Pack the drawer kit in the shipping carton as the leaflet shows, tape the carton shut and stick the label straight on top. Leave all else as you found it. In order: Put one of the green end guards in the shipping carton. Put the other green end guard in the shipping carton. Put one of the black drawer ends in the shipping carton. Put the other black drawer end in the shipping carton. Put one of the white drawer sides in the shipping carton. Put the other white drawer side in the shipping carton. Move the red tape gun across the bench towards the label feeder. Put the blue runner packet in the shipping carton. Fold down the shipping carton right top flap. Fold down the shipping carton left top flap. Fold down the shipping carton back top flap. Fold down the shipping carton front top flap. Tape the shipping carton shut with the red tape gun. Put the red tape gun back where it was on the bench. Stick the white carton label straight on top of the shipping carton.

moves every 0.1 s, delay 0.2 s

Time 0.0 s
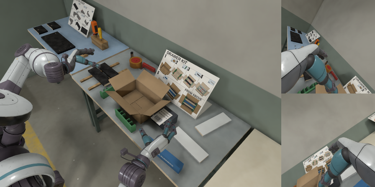C545 R515689385501525597594468507119t521486652i530630654m506630655e455772261 L432662483585537537538506408119t521513652i530370654m506370654e320676514

hold
R500498500e501496497 L500498500e499495500
R500493500e502487492 L500493500e497489499
R500486499e503478488 L499486499e497485498
R499479499e503471487 L499479499e498483498
R499475499e504468488 L499475499e500482498
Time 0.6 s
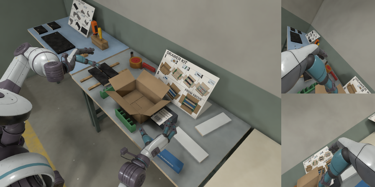C545 R515688385501525597594468507119t521486652i530630654m506630655e455770260 L433661483585537537538506408119t521513652i530370654m506370654e319674513

R500470500e507465490 L500470500e502481498
R500472500500500500500e506468492 L500472500e502482498
R500474500e504471494 L500475500e501483498
R500478500e501474495 L500478500501500499500e500484498
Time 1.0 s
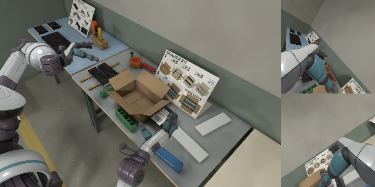C545 R515678384501525597594468507119t521486652i530630654m506630655e457757255 L432651483585537537538506408119t521513652i530370654m506370654e319667513

R500476500e501474496 L500476500e500482498
R500476500e501474496 L500476500e500482498
R500477500e501474496 L499476500e500482498
R500477500e500474496 L500478500e501483498
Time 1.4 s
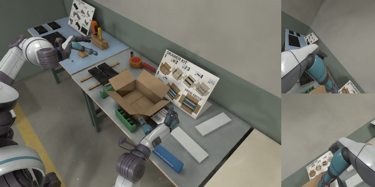C545 R515667384501524597594468507119t521486652i530630654m506630655e458746253 L432640483585536537538506408119t521513652i530370654m506370654e320660512

R500476500500500499500e500473496 L500476500e501482498
R500477500e499473496 L500477500e501482498
R500477500e500472495 L500476500e501483498
R500477500e500473496 L500478500e501484497
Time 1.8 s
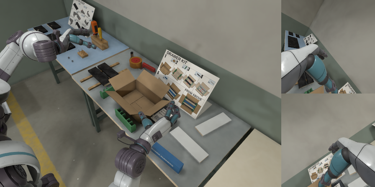C545 R515657384501524597594467507119t521486652i530630654m506630655e459735252 L432630483585536537538506408119t521513652i530370654m506370654e320652511

R500478500e499473496 L500478500e502486497
R500481500500500501500e497474495 L500480500e501487497
R500485500e494475494 L501485501e499488496
R501492501e495481494 L501492501500500501500e498492497
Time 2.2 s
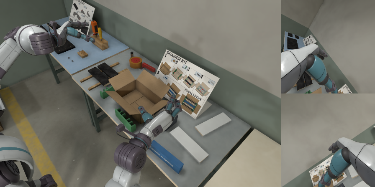C545 R515648384501524597594467507119t521486652i530630654m506630655e459724250 L432621483586536537538506408119t521513652i530370654m506370654e320646510

R501499501e497490495 L501499501
L501503501
hold
R500497500500500500500
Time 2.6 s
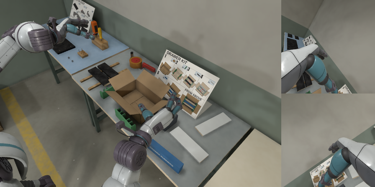C545 R515646385501524597594468507119t521486652i530630654m506630655e457717248 L432619483585537537537506408119t521513652i530370654m506370654e319643509

hold
hold
B500498500
B502494500
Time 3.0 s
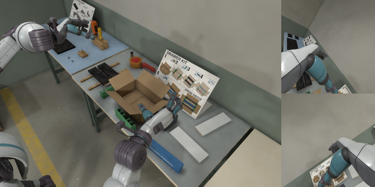C545 R515646385501524597594468507119t521486652i530630654m506630655e457716248 L433619483585537537538506408119t521513652i530370654m506370654e320643509

R501500499 B504489501
B505483501
B506477502
B508472502
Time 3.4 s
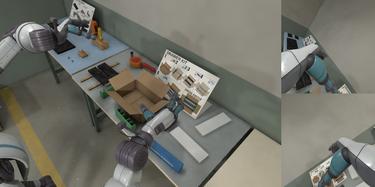C545 R517646384501524597594468507119t521486652i530630654m506630655e459716247 L434619482585537537538506408119t521513652i530370654m506370654e321643508

B510468502
B511464502
B511462502
B511461503
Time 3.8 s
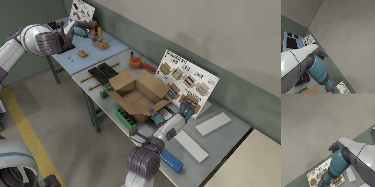C545 R527646377501524597594468508119t521486652i530630654m506630655e468716241 L444619475585537538538506408119t521513652i530370654m506370654e329643502

B511461503
B511462503
B511464502
B510466502
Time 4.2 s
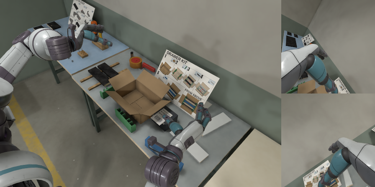C545 R539646371500524597594468508119t521486652i530630654m506630655e482716233 L455619468585537538539507408119t521513652i530370654m506370654e341643492

B509469502
B508473502
B506479501
R498499501 B504485501
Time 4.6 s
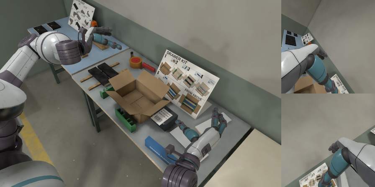C545 R552646363499524597594468509119t521486652i530630654m506630655e495716226 L468619460584537539539507408119t521513652i530370654m506370654e353643484

B503490501
hold
L498500501499500500500
hold
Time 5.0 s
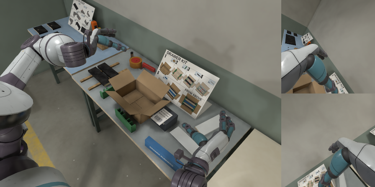C545 R557646360499524597594468509119t521486652i530630654m506630655e501716222 L472619457584537539540507408119t521514652i530370654m506370654e358643480

hold
hold
hold
hold
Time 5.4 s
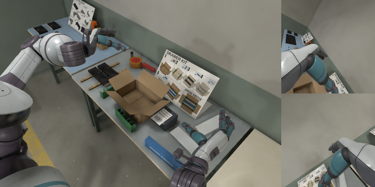C545 R557646361499524597594468509119t521486652i530630654m506630655e501716222 L471619457584537539540506408119t521513652i530370654m506370654e358643480

hold
hold
L496507503501502505500t500498501i500502501m500502500
L493515506502504510500t500495501i500505501m500506500
L490522510503506514500t500492501i500508501m500509500
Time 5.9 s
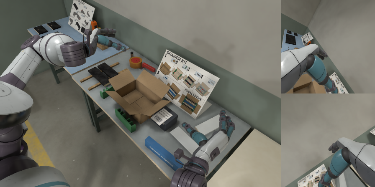C545 R557646360499524597594468509119t521486652i530630654m506630655e502716222 L472619457584537539540506408119t521514652i530370654m506370654e358643480

L488525511503507517500t500490501i500509500m500510500
L488527512504508518500t500490500i500510500m500510500e463499496
L488527512504508519500t500490500i500510500m500510500e465496495
L488528511504508519500t500490500i500510500m500511500
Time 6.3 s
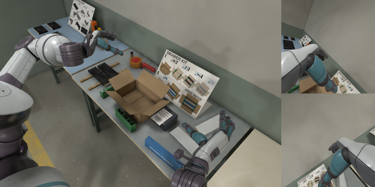C545 R557646360499524597594468509119t521486652i530630654m506630655e502716222 L468627460579550535531516406105t522505653i530380655m506379654e348644480

L488528511503508519500t500489500i500510500m500511500
L488528511503508518500t500489500i500510500m500511500
L488528512504508518500t500490500i500511500m500511500
L489529511504508519500t500490500i500510500m500505500
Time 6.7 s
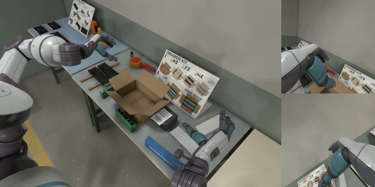C545 R557646360499524597594468509119t521486652i530630654m506630655e502716222 L463639464567568530515528405079t522492653i530393655m506393654e336644478

L489528511504508519500t500498500i500504500m500505500
L489528511504508518500t500498500i500503500m500504500e483498494
L489529512504508518500t500502500i500501500m499500500e485498494
L488531512503507519500t500494499i500505499m500501499e487500496
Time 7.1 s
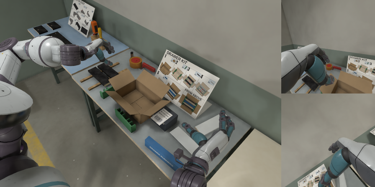C545 R557646360499524597594468509119t521486652i530630654m506630655e502716222 L458651469551581528496535406057t522481653i530405655m506402655e327644476

L487535513502506519500t500499500i500501500m500501500e491503496
L484542515501501517500t500498500i500501500m500501500e493506497
L482546518500496514500i500498500m500501500e495508498
L481549517497490508500m500501500e496511499
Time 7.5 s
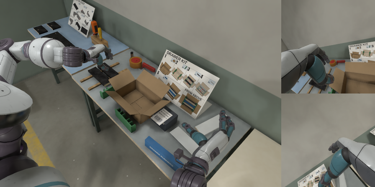C545 R557646360499524597594468509119t521486652i530630654m506630655e501716222 L453662473534590528479536409053t522479653i530408654m506404654e322645474

L481545517496485502500e498512499
L483539514495482497500e500511499
L485533512495481495500
L487531511495481493500
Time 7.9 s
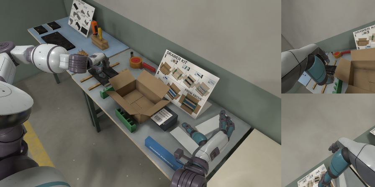C545 R557646360499524597594468509119t521486652i530630654m506630655e502717222 L444683481516595528484531406053t522479653i530406654m506406654e319649473

L487531511496481493500
L487530511496481494500
L487530511495481494500
L487530512495481494500
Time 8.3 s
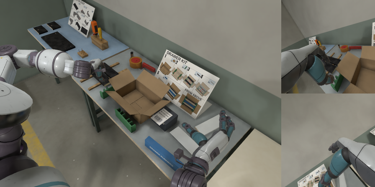C545 R557646360499524597594468509119t521486652i530630654m506630655e501716222 L439696486518595526511524404053t522479653i530406654m506406654e319653473

L486530511495481494500e501507500
L487530510495481494500e502507500
L489530509495481493500e504509500
L492532507495481493500e506512500
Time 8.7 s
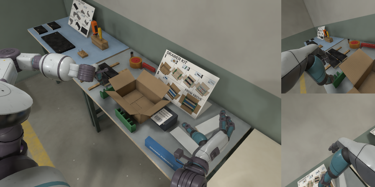C545 R557646360499524597594468509119t521486652i530630654m506630655e501716222 L434707490519595524535516408053t522479653i530406654m506406654e320657473

L494533505496482494500e508513501
L497527503497485495500
L498522501497488496500
L499511500498493498500
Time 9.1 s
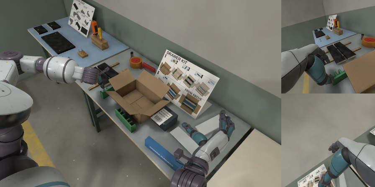C545 R557646360499524597594468509119t521486652i530630654m506630655e502716222 L430721493523595523562504421053t522479653i530406654m506406654e322661473

L500504499
hold
hold
hold
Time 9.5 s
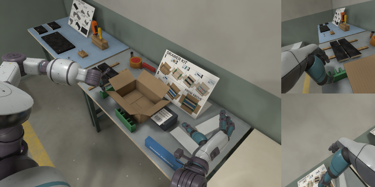C545 R557646360499524597594468509119t521486652i530630654m506630655e502717222 L430727493523595523570500429053t522479653i530406654m506406654e324664473

L506507502
L512514504
L515519506
L513518508
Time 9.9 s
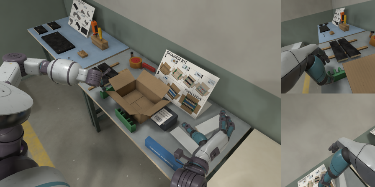C545 R557646360499524597594468509119t521486652i530630654m506630655e502717222 L430727493523595523570500429053t522479653i530406654m506406654e324664473

L511518509
L510517509
L509517508
L508515508e509504501
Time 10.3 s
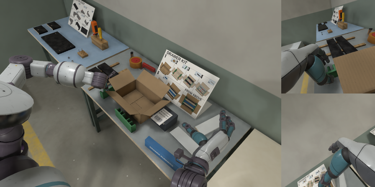C545 R557646360499524597594468509119t521486652i530630654m506630655e502717222 L436736497523595522570500429053t522479653i530406654m506406654e330669474

L505510505
L503503502
hold
hold
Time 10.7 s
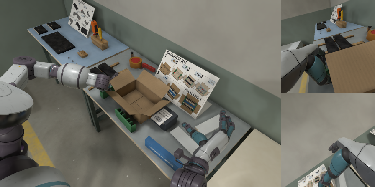C545 R557646360499524597594468509119t521486652i530630654m506630655e502716222 L439741499523595522570500429053t522479653i530406654m506406654e334671474

hold
Lt500497500i500503500m500503500
Lt500493500i500506500m500507500
Lt500490500i500509500m500509500
Lt499489500i500511500m500510500
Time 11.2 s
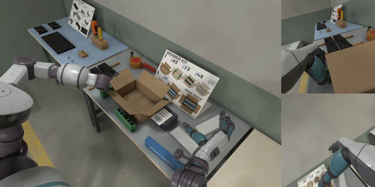C545 R557646360499524597594468509119t521486652i530630654m506630655e502717222 L439741499523595523570500429051t522478653i530406654m506407654e334671474

Lt499500500i501500500m501500500
Lt500491498i500505499m500503499
Lt502477493i500514496m500507497
Lt504464488i499524493m500513496
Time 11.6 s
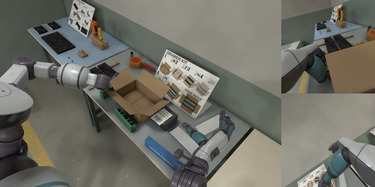C545 R557646360499524597594468509119t521486652i530630654m506630655e502717222 L439741499523595523570500429034t521470654i530415655m506416655e334671474

L497495499
L492487497i499523492m501513496
L484476495t503466488
L476468494t503467488
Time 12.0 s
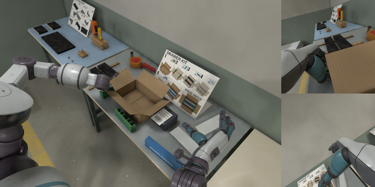C545 R557646360499524597594468509119t521486652i530630654m506630655e502717222 L439740499523595523570500429029t522466653i530417654m506417654e333671474

L472461496500503501500t503468489i500521493m500511496
L474455500500508503500e467473494
L480451506500513505500t503470490i500520494e470471494
L487451509501516507500t503471490i500519494e473474494
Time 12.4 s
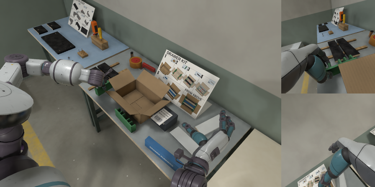C545 R557646360499524597594468509119t521486652i530630654m506630655e502717222 L431729497523595523569500428028t521466653i529418654m506417654e324665473

L492454510501518508500t503472491m501510497e478478494
L495454511501519507500
L498460509502519506500
L503468505503519505500
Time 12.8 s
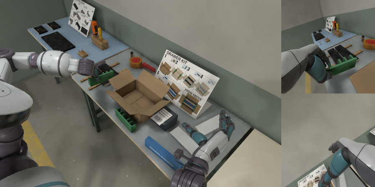C545 R557646360499524597594468509119t521486652i530630654m506630655e501716222 L425709500519596519552507415028t521466653i530417654m506417654e313654470

L509477502505519505500t502473492i500518495
L515485500506519504500
L519491498507519502500
L521493496507519502500t502474492i499517495
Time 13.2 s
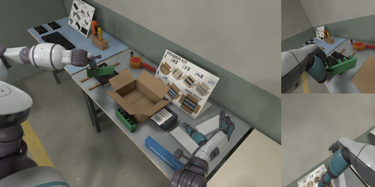C545 R557646360499524597594468509119t521486652i530630654m506630655e501716222 L425696503516597518527513405028t521466653i530418654m506417654e308649468

L521494496508519502500m500509497
L521494496507519501500t502475492i499516495
L520495496507519501500
L520494496507519501500
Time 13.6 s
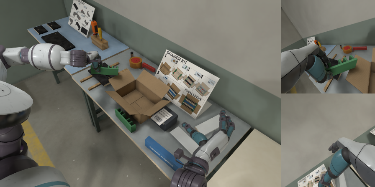C545 R557646360499524597594468509119t521486652i530630654m506630655e501716222 L434692502518596523500524403028t521466653i530418654m506417654e307649468

L520495496507519502500
L521494497507519502500e496496499
L521495497507519501500
L521494497507519501500
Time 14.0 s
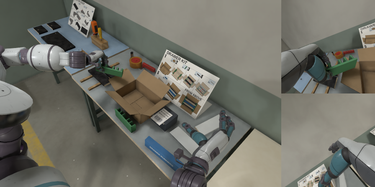C545 R557646360499524597594468509119t521486652i530630654m506630655e501716222 L441690500521594527478532408028t521466653i530418654m506417654e306649468

L520495496506520501500
L520495496505520502500
L519497497504520502500
L519498498502520502500
